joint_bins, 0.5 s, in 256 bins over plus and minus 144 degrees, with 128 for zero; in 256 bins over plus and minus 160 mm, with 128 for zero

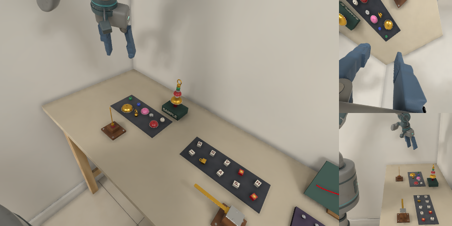R joints -20 32 103 15 29 -19, 595 242 254, 22 22 -95, -46 88 9, 59. Torso joints 264. Camera 192 -191 503, 67 32 -66, 51 -86 10

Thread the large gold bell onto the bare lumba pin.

128 128 128 128 128 128 167 92
